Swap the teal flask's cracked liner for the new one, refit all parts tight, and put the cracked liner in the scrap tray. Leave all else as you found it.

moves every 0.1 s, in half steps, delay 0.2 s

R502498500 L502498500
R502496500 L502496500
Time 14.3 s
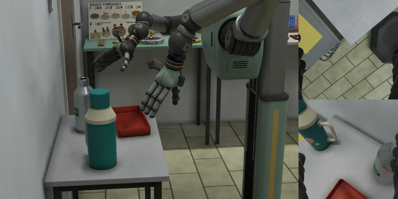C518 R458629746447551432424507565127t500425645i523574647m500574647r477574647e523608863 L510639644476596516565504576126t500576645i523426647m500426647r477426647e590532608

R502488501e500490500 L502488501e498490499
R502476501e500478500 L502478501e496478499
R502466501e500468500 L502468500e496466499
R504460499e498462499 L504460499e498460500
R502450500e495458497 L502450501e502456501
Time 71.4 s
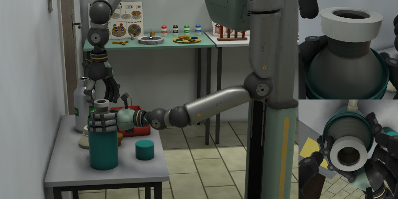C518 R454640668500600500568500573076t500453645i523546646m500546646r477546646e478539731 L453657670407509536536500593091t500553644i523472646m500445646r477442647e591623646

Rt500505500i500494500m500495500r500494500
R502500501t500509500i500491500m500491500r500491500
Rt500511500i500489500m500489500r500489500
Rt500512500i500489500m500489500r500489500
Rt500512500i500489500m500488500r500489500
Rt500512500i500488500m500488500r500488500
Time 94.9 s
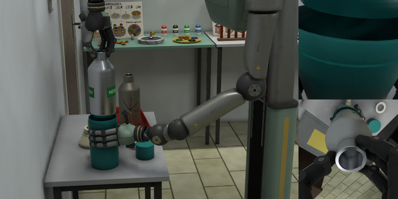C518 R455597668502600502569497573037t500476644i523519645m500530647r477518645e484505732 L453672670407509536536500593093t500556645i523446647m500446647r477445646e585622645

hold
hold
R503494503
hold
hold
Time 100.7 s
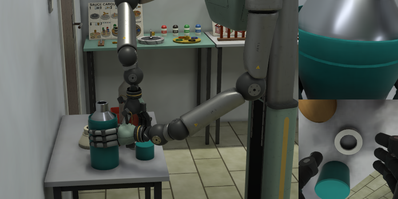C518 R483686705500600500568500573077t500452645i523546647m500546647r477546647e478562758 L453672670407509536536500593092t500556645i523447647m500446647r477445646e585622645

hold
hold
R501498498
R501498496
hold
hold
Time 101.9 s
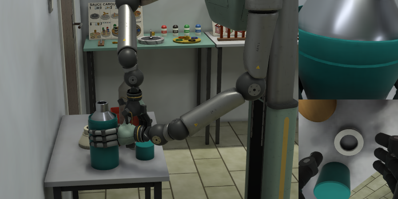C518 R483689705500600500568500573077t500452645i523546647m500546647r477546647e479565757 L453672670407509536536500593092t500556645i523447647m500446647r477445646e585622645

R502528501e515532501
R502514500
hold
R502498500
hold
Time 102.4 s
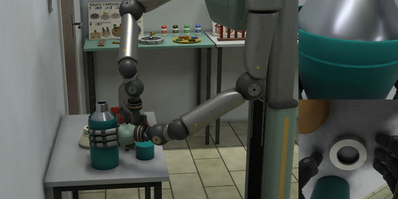C518 R483698705500600500568500573077t500452645i523546647m500546647r477546647e482573757 L453672670407509536536500593092t500556645i523447647m500446647r477445646e584622645

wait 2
R500500502t500503500i500496500m500497500r500496500
R500502502t500507500i500493500m500493500r500493500
Rt500510500i500490500m500490500r500490500
Rt500511500i500488500m500488500r500489500
Rt500512500i500488500m500488500r500488500
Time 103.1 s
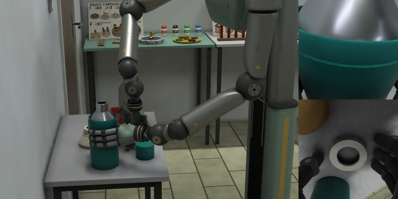C518 R483698706501600500568499573070t500456645i523543646m500543647r477541647e482573757 L453672670407509536536500593092t500556645i523447647m500446647r477445646e584622645

Rt500512500i500488500m500488500r500488500
Rt500512500i500488500m500488500r500488500
Rt500499500i500489500m500500499r500495500
Ri500495500r500500499
Rt500508498i500499499m500496499r500496499
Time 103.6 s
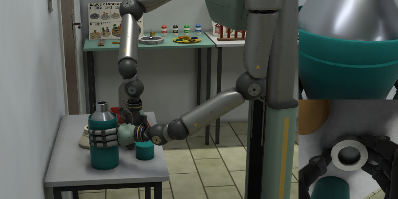C518 R483698706501600500568499573049t500467645i523526647m500534647r477526647e482573757 L453672670407509536536500593092t500556645i523447647m500446647r477445646e584622645

Rt500522494i500494498m500490499r500491498
Rt500533488i500488496m500484497r500485496
Rt500534487i500485495m500481496r500483495
R502498501t500532488m500480496
R502482501i500484496
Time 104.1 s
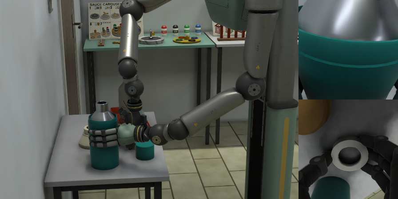C518 R483698705500600500568500573047t500470644i523524646m500534646r477525646e482573757 L453672670407509536536500593092t500556645i523447647m500446647r477445646e584622645

R500462500
R500436498
R500416498
R496406493
R491400490
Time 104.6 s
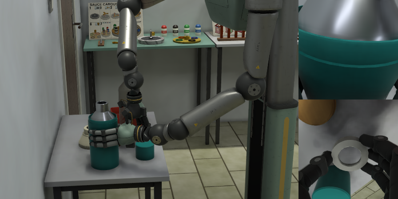C518 R483688705500600500568500573047t500470644i523524646m500534646r477525646e480568760 L453672670407509536536500593092t500556645i523447647m500446647r477445646e584622645

R488400484
R485398479502500500500e484434494
R483402473
R480404468
R475408463501500498500
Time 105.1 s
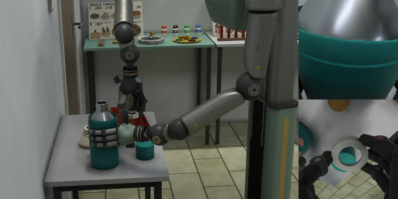C518 R479661701500600500568500573047t500470644i523524646m500534647r477525646e475552763 L453672670407509536536500593092t500556645i523447647m500446647r477445646e584622645

R469412458
R463418449
R462426445e504442448
R456432439502500500500e507434435
R453438435
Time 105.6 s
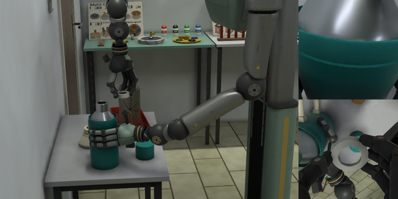C518 R471637689501600500569499573047t500470644i523524646m500534647r477525646e474538756 L453672670407509536536500593092t500556645i523447647m500446647r477445646e585622645

R451452432
R453470435
R466492455
R481506474
R493508489
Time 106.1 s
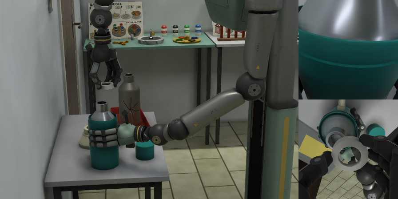C518 R457625672502600501569498573047t500470644i523524646m500534647r477525646e477527737 L453672670407509536536500593092t500556645i523447647m500446647r477445646e585622645

hold
hold
hold
hold
hold
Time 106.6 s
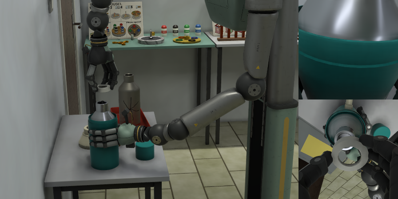C518 R456626669502600501569498573047t500470644i523524646m500534647r477525646e478528733 L453672670407509536536500593092t500556645i523447647m500446647r477445646e585622645

hold
R503498503t500531488i500484494
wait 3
R498510499
R495522495
R496532493
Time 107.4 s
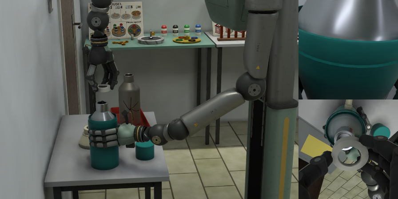C518 R456626670501600501569498573047t500470644i523524646m500534646r477525646e478528733 L453672670407509536536500593092t500556645i523447647m500446647r477445646e585622645

R499536494
R500534498
R502524501
R502512501
hold
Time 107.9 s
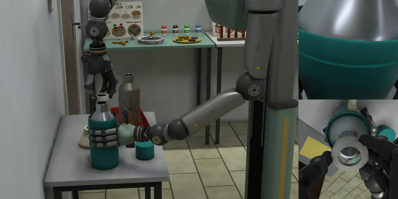C518 R454635668502600501569498573047t500470644i523524646m500534646r477525646e479534729 L453672670407509536536500593092t500556645i523447647m500446647r477445646e585622645

hold
hold
R502504501
R503512503
R505518503
R505518503
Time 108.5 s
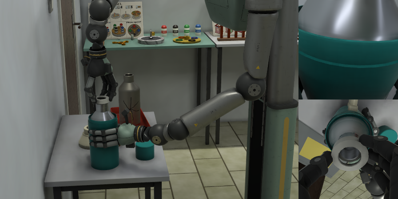C518 R454637668501600501569498573047t500470644i523524646m500534646r477525646e479535729 L453672670407509536536500593092t500556645i523447647m500446647r477445646e585622645

R503522505
R504526507
R504528507
R504534507
R504534507
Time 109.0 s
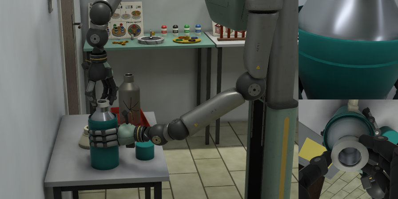C518 R455640668501600501569498573047t500470644i523524645m500534646r477524646e479537729 L453672670407509536536500593092t500556645i523447647m500446647r477445646e584622645

Ri500486497m500482497
hold
hold
R503524505
R503514505
R503506503
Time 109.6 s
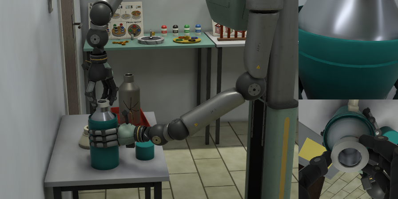C518 R454641668501600501569499573047t500470644i523524645m500534646r477524646e479538728 L453672670407509536536500593092t500556645i523446647m500446647r477445646e584622645

R502500501
R502500501
hold
hold
Rt500516496i500492498m500490499r500491498
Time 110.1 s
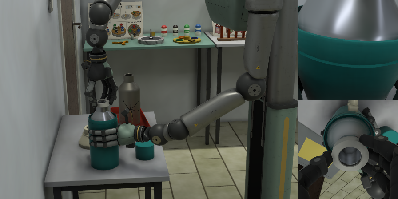C518 R454640668502600502569498573047t500470644i523524646m500534646r477525646e479537728 L453672670407509536536500593092t500556645i523447647m500446647r477445646e585622645

R503500503t500501500i500499500m500499500r500499500
Rt500499500i500501500m500501500r500501500
R500498502
Rt500500499i500501500m500501500r500501500
Ri500501500m500501500r500501500
R502498501t500496500i500505500m500505500r500505500
R502494501t500491501i500514500m500509500r500514500
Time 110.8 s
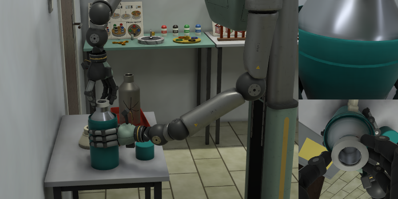C518 R454640668502600501569498573052t500467644i523526646m500537647r477527647e479537728 L453672670407509536536500593092t500556645i523447647m500446647r477445646e585622645

R503480503t500488501i500520500m500511500r500519499
R501468504t500487501m500511500r500515500
R497468513500498500500t500488500i500512500m500511500r500511500
R494474528500494500500t500491500i500507500r500507500
R484486553500488500500m500503500
R475502576500484500500
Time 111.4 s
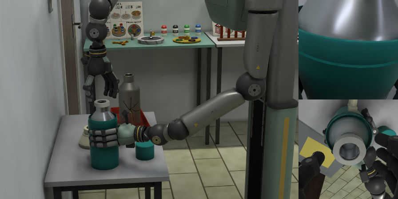C518 R454635669501600501568498573080t500454645i523547647m500551647r477546647e479534731 L453672670407509536536500593092t500556645i523447647m500446647r477445646e585622645

R470518590498484500500m500498500
R471528591498482500500e487498567
R472538589500482500500m500497500e491508558
R473542583500482500500e494516551
R478552577500482500500
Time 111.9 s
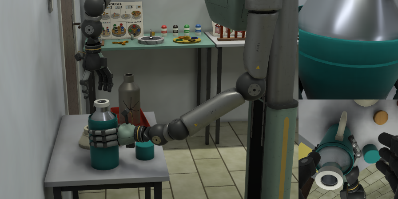C518 R447637689501600501557499582087t500449645i523550647m500553647r477550646e474531748 L453672670407509536536500593092t500556645i523447647m500446647r477445646e585622645

R476560572499482502500
R481572564499482502500
R485576555500482500500
R490580542500482500500
R494576524500484502500e507560496
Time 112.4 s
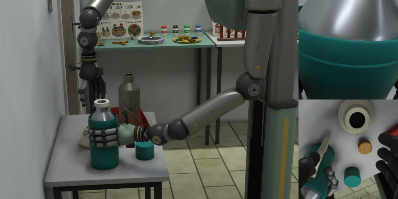C518 R440653709500600500542500591086t500448645i523550647m500551647r477550646e474538760 L453672670407509536536500593092t500556645i523446647m500446647r477445646e585622645

R498556511500490502500e506554492
R501538506498494500500e504534491
R500516502499496502500e502512493
R502504501e501506494
hold
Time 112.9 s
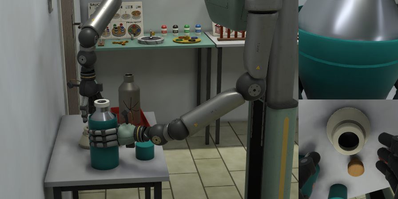C518 R438670716501600500530500595086t500448645i523550647m500551647r477550646e475550760 L453672670407509536536500593092t500556645i523446647m500446647r477445646e585622645

hold
hold
hold
R504512499
R506528499
R506544499
